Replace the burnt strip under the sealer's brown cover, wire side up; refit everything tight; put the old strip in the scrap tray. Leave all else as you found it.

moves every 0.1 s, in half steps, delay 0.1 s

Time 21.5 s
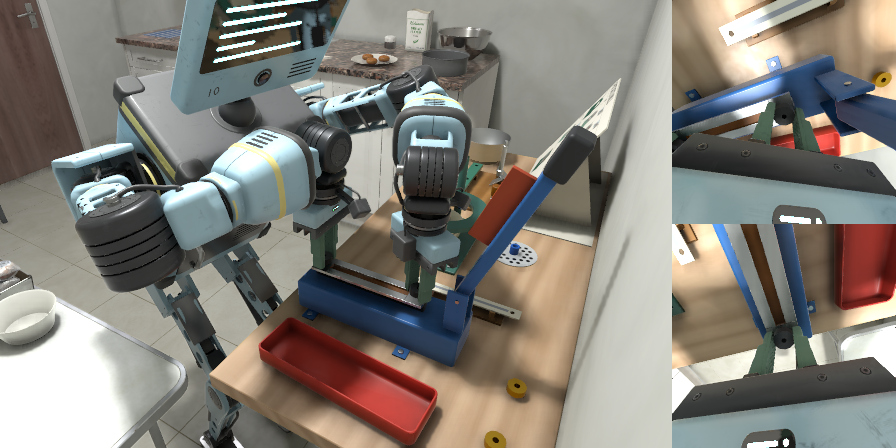C532 R495624418500600500453500412025e440576364 L533625395500600500554500416026e539566471

R500500500500394500500 L500498500500394500500
R500500500500404500500e504516498 L500498500500404500500
R500500500500424500500 L500498500498424500500
R500500500500458500500 L500498500498460500500
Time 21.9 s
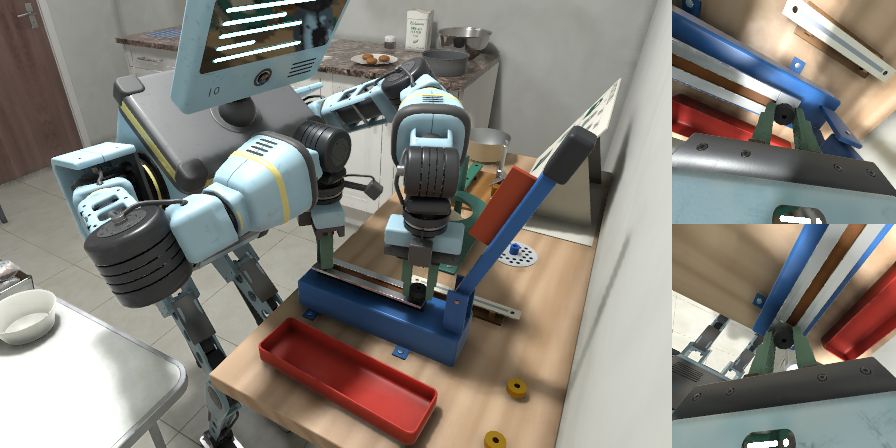C532 R495624418501600500537500407025e441581363 L533625395500600500599500486025e537562472

L500498500500488500500
hold
hold
hold
hold
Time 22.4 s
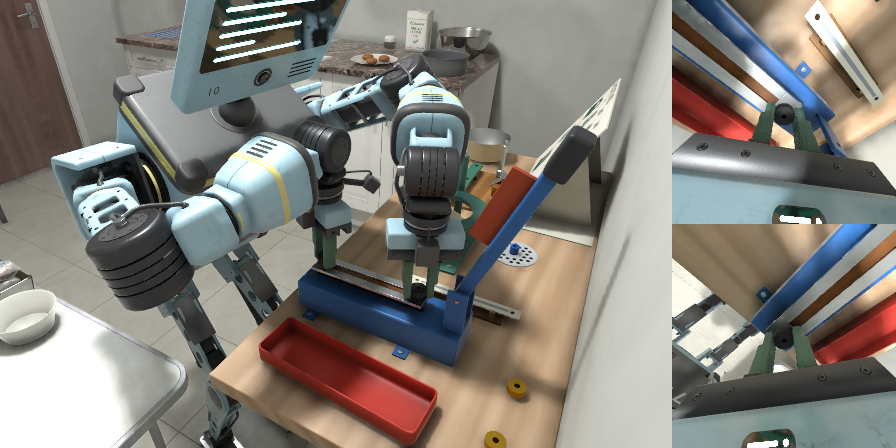C532 R495624418501600500547500412025e441582363 L533625395500600500600500497025e536562471

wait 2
R500500500500500500510 L500498500500500500510
hold
L500498500
hold
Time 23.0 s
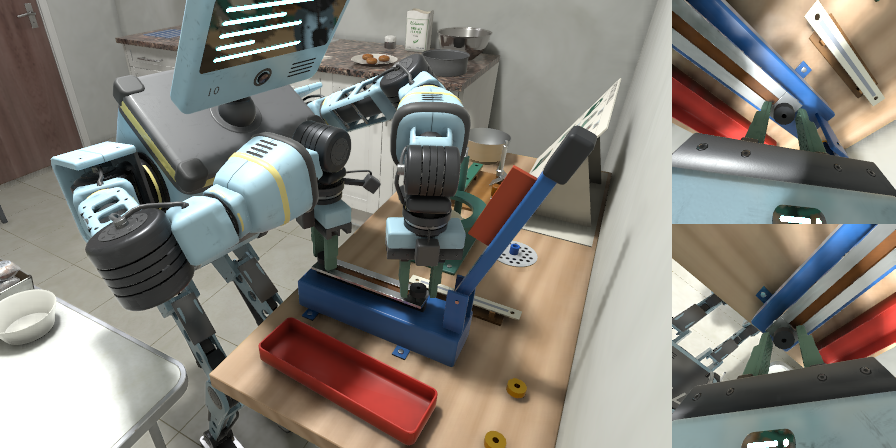C532 R495624418501600500547500412035e441582363 L533625395500600500600500497035e536562471

R500500500500510500500 L500500500500510500500
R500500500500542500500 L500500500500542500500e500500502
R500500500500574500500 L500500500500574500500
R500500500500594500500e494478503 L500500500500594500500
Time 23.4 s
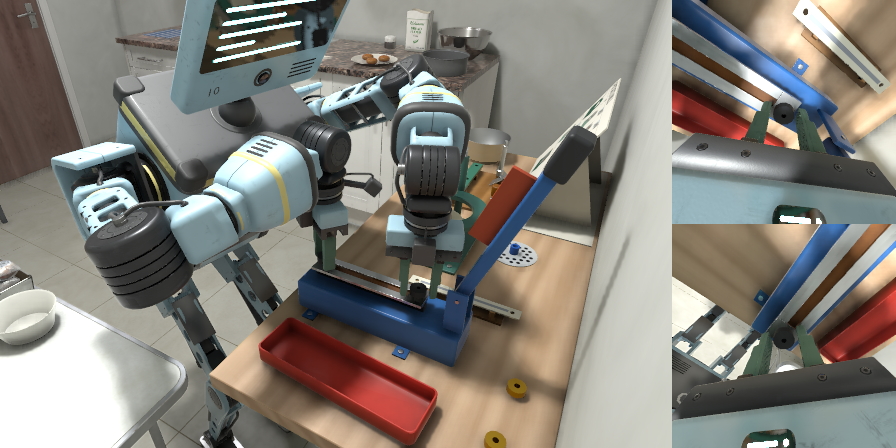C532 R495624418500600500519500402035e441580363 L533625395500600500595500468035e537562472

R500500500500604500500 L502502500500604498500
R500500500500608500500 L500502500500608498500
R498500500500610500500e490474503 L500502500500610500500
R500500500500610500500 L500500500500610500500
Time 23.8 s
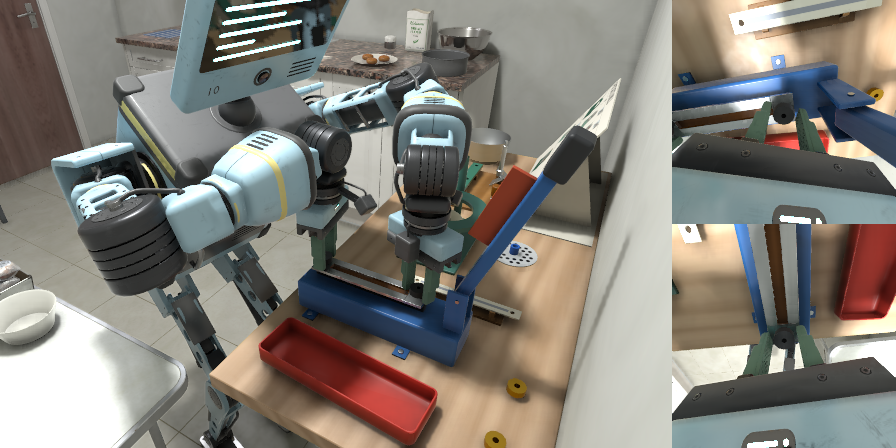C532 R495624418500600500441500419035e440575364 L533625395500600500541500409035e540567472

R500498500500610500500 L500500500500610500500e506512499
R500500500500610500500 L500500500502610500500
R498500500500610500500 L500500500500610498500
R500500500500610498500e491472507 L500500500500610500500
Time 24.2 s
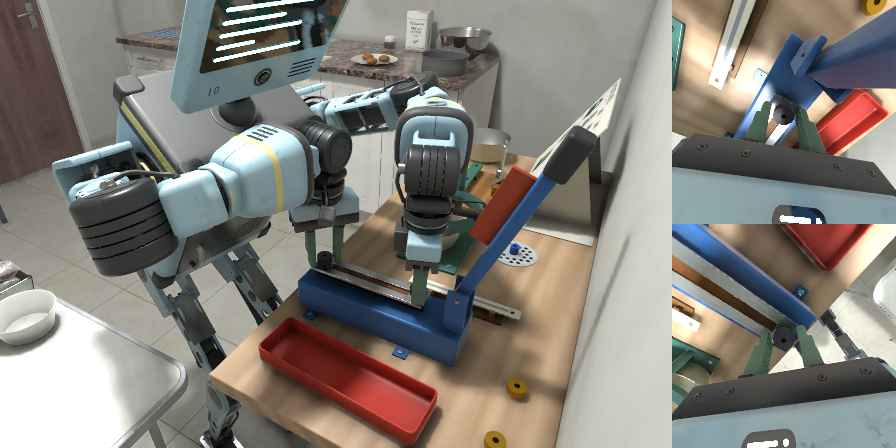C532 R494624418500600500401500489035e438570365 L533625395500600500460500408035e541570471

R500500500500610498500 L500500502500610500500
R500500500500610500500e491468511 L498500500500610498500
R500500500500606500500 L500500500500606498500
R500498502500596500500 L500500500500596500500e502506498
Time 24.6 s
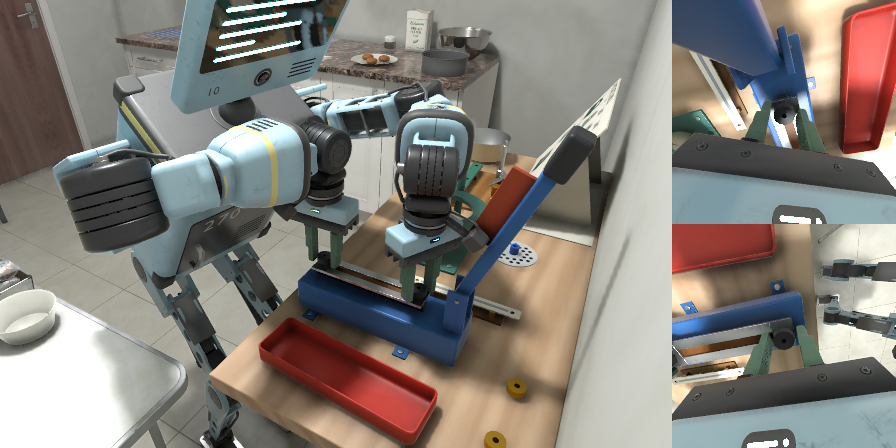C532 R495624418500600500425500566035e436563367 L533625395500600500405500467035e543573471

R500500500500576500500 L500502500500576500500
R500500500500540500500 L500500500500540500500
R500500500500512500500 L500500500500512500500
hold
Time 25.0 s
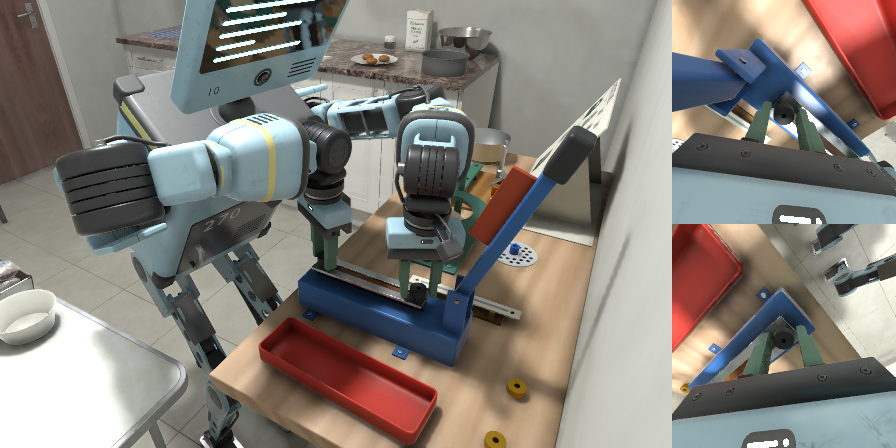C532 R495624418500600500453500588035e436561368 L533625395500600500400500502035e543574471

hold
R500500500500500500488 L500500500500500500488
hold
hold
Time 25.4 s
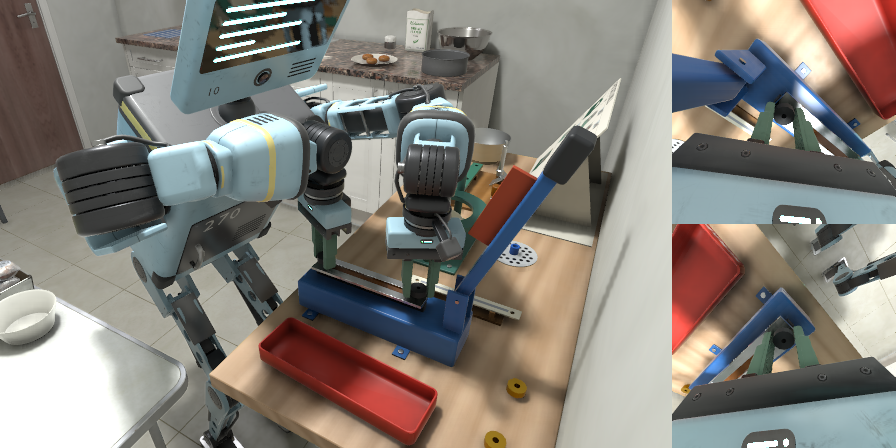C532 R495624418500600500453500588025e436561368 L533625395500600499400500503025e543574471

hold
R500500502500488500500 L500500500502488500500
R500500502500458500500 L500500500500458500500
R500500502500426500500 L500500500500426500500
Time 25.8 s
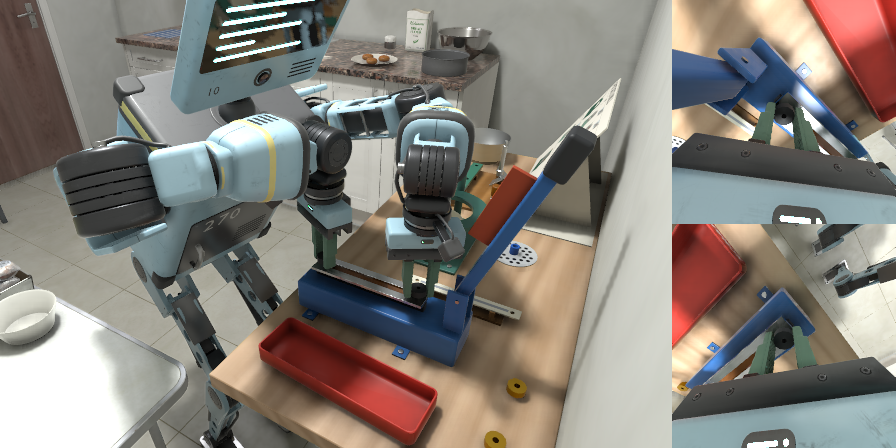C532 R495624418500600500441500581025e436562368 L533625395500600500401500488026e543574471

R500500502500404500500e505522492 L500500500500406500500
R500500502500392500500 L500500500500394500500e494486501
R500500502500388500500 L500500500500390500500
R500500502502388500500 L500500500500390500500
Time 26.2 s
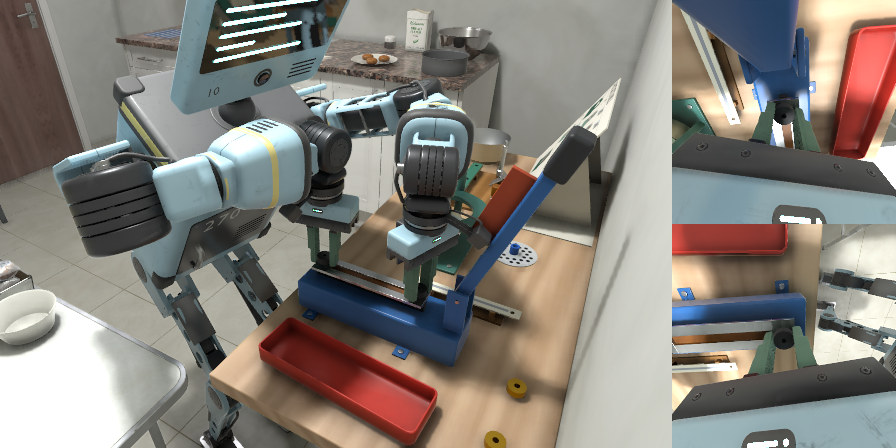C532 R495624418500600499401500517025e438568366 L533625395500600500437500422025e542571471

R500500502502388500500e507526491 L500500500500390502500e490482501
R500500502500390500500 L500500500500390502500
R500500502500388500500 L500502500500390500500
R500500502500388502500e508524495 L500502500498390500500
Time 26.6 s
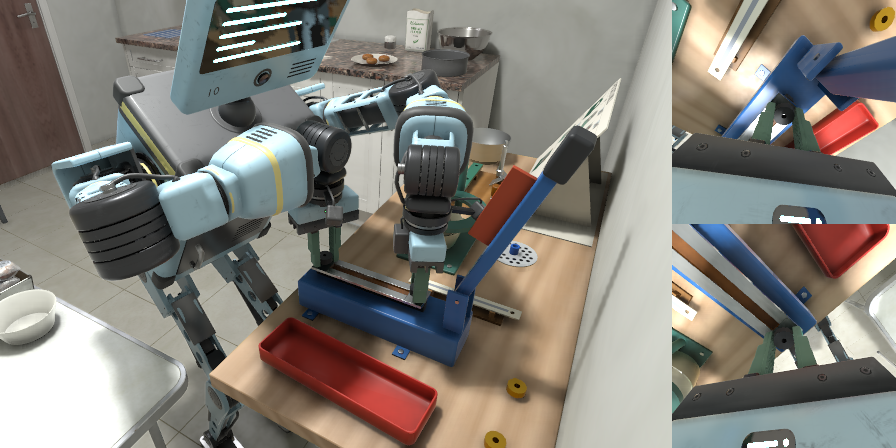C532 R495624418500600500415500447025e439572364 L533625395500600500505500400025e540568471

R500500502500388502500 L500502500498390500500
R500500502500388502500 L500502500500390500500
R500500500500388502500e506522497 L500502498500390500500e488482499
R500500500500392502500 L500502498498394500500
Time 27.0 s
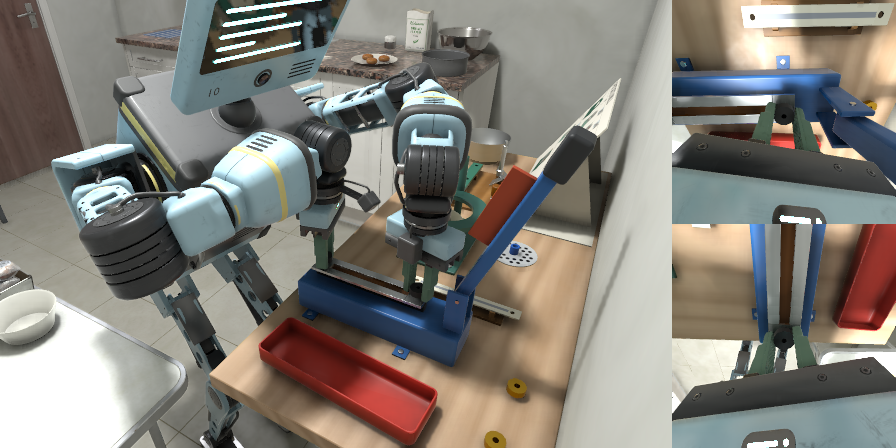C532 R495624418501600500493500400025e441579363 L533625395500600500584500445025e538564471

R500500500500402502500 L500502498498404500500
R500500500500424502500e504512500 L500502500500424500500e490486499
R500500500500460500500 L500502500500458500500
R500500500500488500500
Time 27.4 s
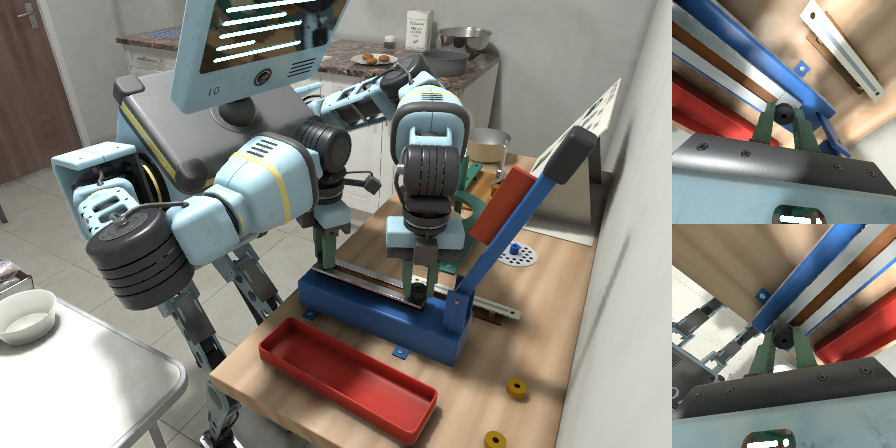C532 R495624418501600500547500412025e441582363 L533625395500600500600500497025e536561471

hold
hold
R500500500500500502510 L500502498500502500510
hold
R500500500500500500500
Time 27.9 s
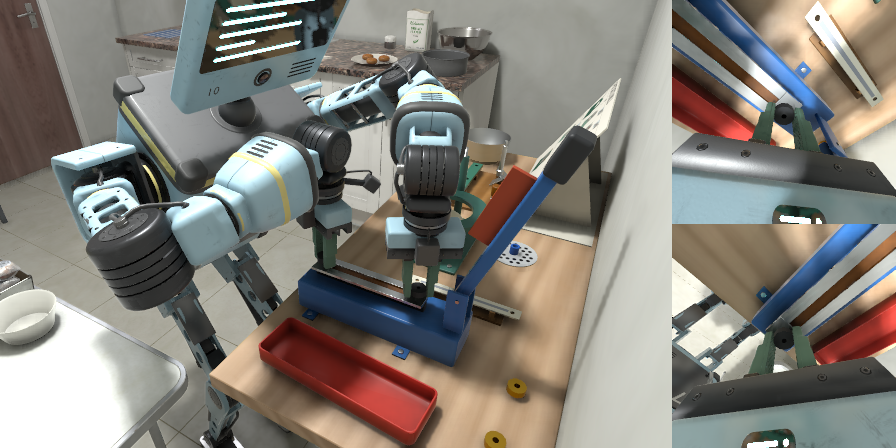C532 R495624418500600500548500412035e442582363 L533625395500600500600500498035e536562471

hold
R500500500500512500500 L500500502500510500500
R500500500500542500500 L500500502500542500500
R500500500500572500500 L500500500500574500500
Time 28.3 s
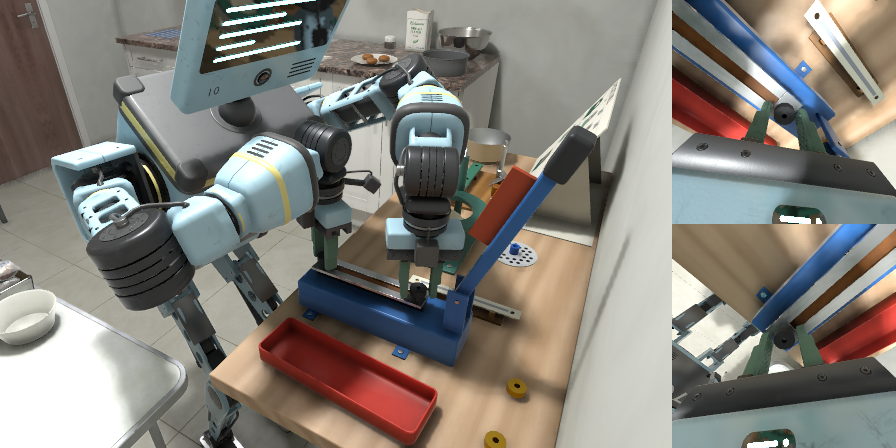C532 R495624418500600500540500409035e441581363 L533625395500600500600500490035e537562471

R500500500500594500500e494478503 L502500500500594500500
R500500500500606500500 L500500500500606500500
R500500500500610500500 L500500500500610500500e508514499
R500500500500610500500 L500502500500610500500
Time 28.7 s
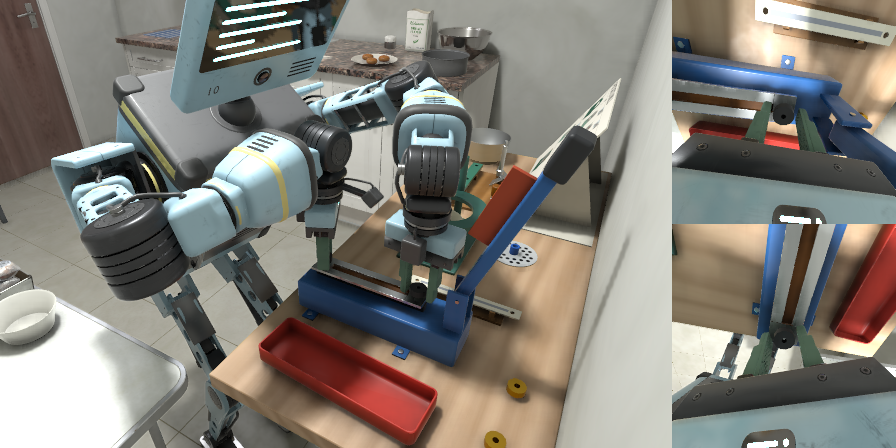C532 R495624418500600500469500405035e440577364 L533625395500600500567500426035e539566472

R500500500500610500500e492474505 L500500500500610498500
R500500500500610500500 L500500500500610500500
R500500500500610500500 L500500500500610500500
R500500500500610500500e493472507 L500500500500610500500e504512500
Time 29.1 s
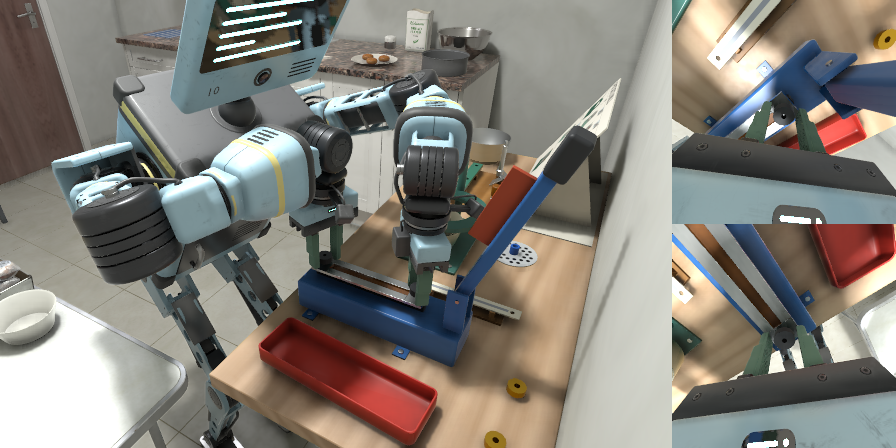C532 R495624418500600500409500459035e439572365 L533625395500600500490500400035e541570472

R500500500500610500500 L500500500500610498500
R500500500500610500500 L500500500500610498500
R500500500498610500500e493472509 L500502500502610500500
R500500500498606500500 L500502500502606500500
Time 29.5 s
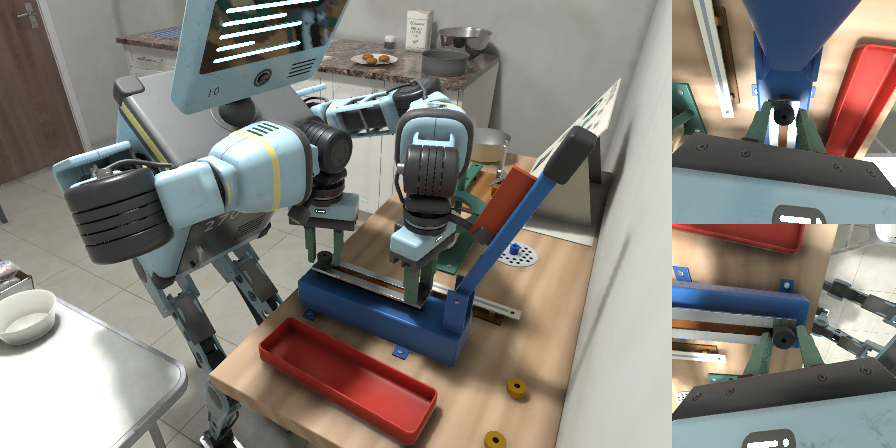C532 R495624418500600500409500541035e437566366 L533625395500600500419500441035e542573471

R500500500500596500500 L500500500500596500500
R500500500500576498500e493478509 L500500500500576500500
R500498500500540498500 L500500500500542500500
R500500500500512500500
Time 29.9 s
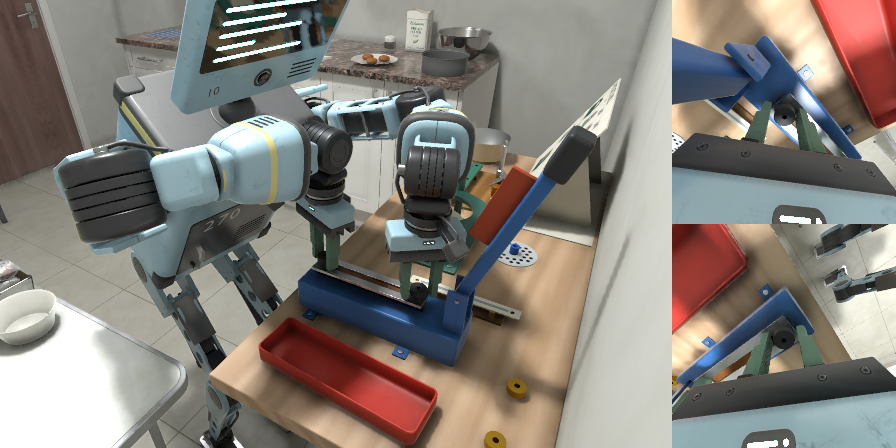C532 R495624418500600500451500587035e436561368 L533625395500600500400500501035e543575471

R500500500
hold
hold
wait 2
L500502500
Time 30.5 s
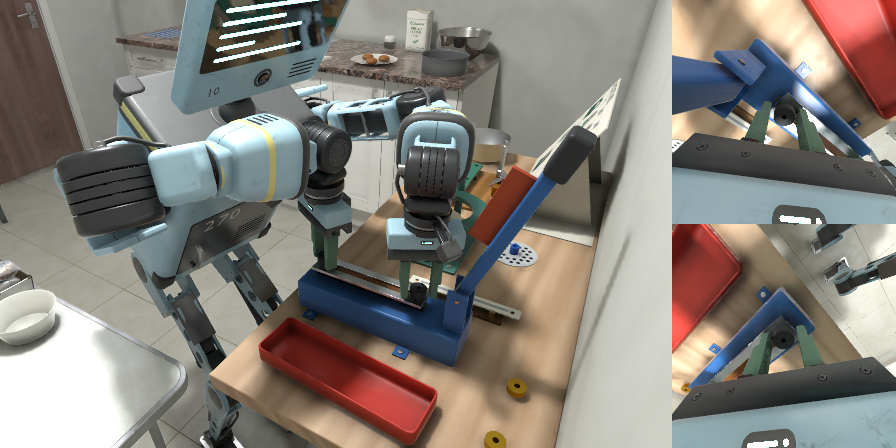C532 R495624418500600500453500588035e436561368 L533625395500600500400500503035e543575471

hold
hold
hold
R500500500500500500488 L500500500500500500488
hold
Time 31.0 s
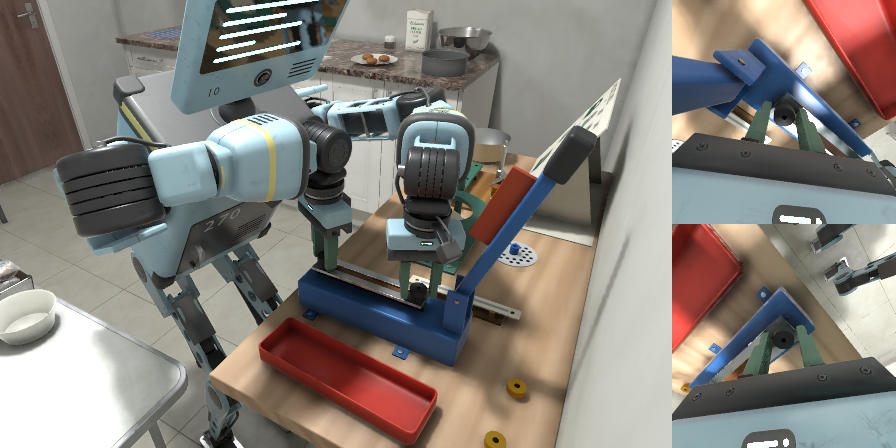C532 R495624418500600500453500588031e436561368 L533625395500600500400500503028e543575471

hold
hold
R500500500500490500500 L500500500500490500500
R500500500500458500500 L500500500500458500500e496488500
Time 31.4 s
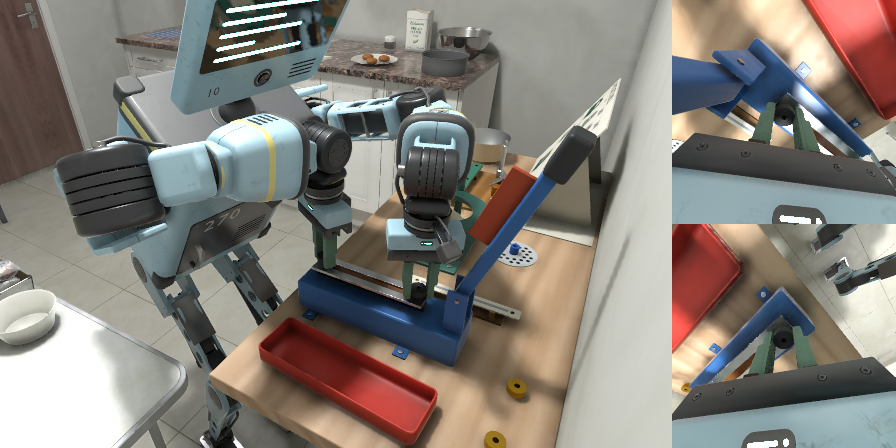C532 R495624418500600500450500587025e436561368 L533625395500600500400500500025e543575471

R500500500500426500500 L500498500500426500500
R500500500500406500500e507524491 L500498500500406500500
R500500500500394500500 L500498500500394500500
R500500500500390500500e507526491 L500498500500390500500
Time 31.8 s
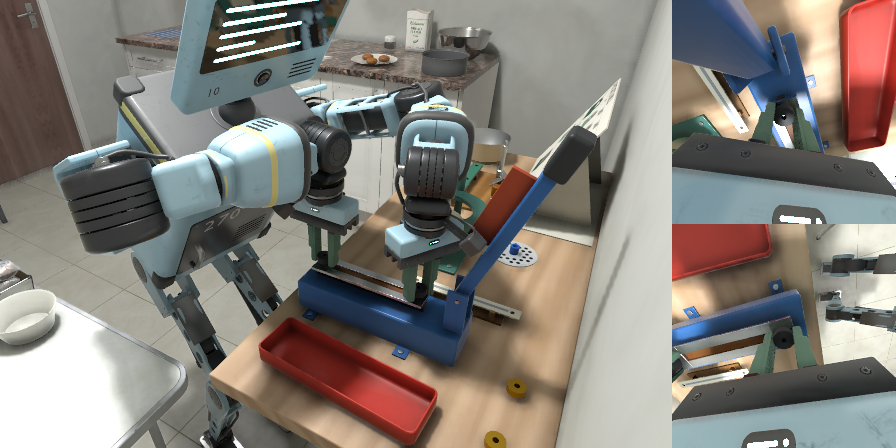C532 R495624418500600500407500537025e437567366 L533625395500600500422500438025e542572471

R500500500500390500500 L500498500500390500500
R500500500500390500500 L500498500500390500500
R500500500500390500500e508524495 L500498500500390500500e490480499
R500500500500390502500 L500498500500390500500
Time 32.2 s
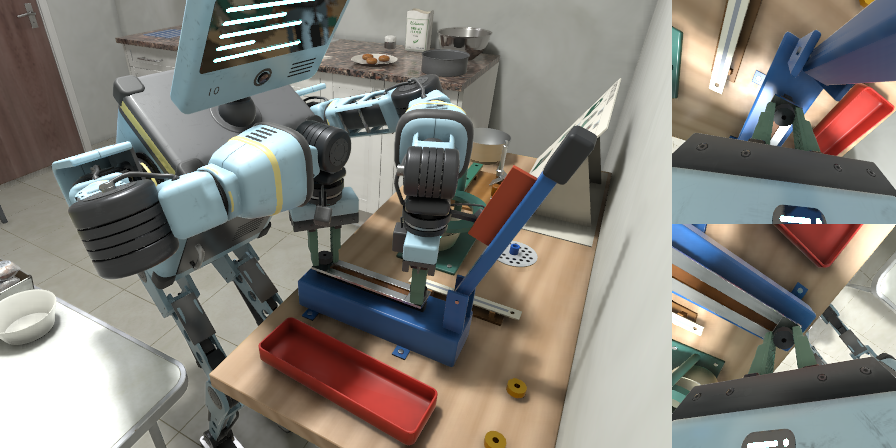C532 R495624418500600500411500455025e439573364 L533625395500600500494500400025e541569471

R502500500500390500500e508520497 L500498500500390500500
R502500500500390500500 L500498500500390500500
R502500500500390500500 L500496500498390500500
R502498500500390500500e508520499 L500496500498390500500e488478501
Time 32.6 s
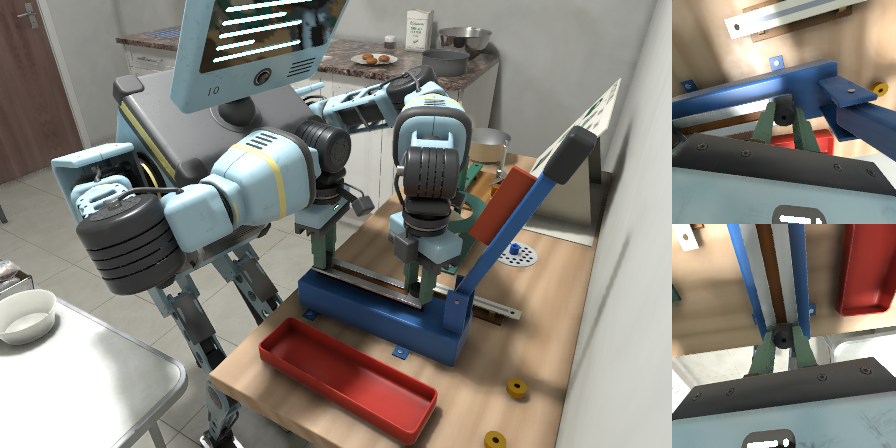C532 R495624418500600500473500404025e440578363 L533625395500600500570500429025e539566472

R502498500500394500500 L500494500500394500500
R502496500500404500500 L500492500500404500500
R502496500500424500500 L500492500498424500500
R502496500500458500500 L500492500498460500500
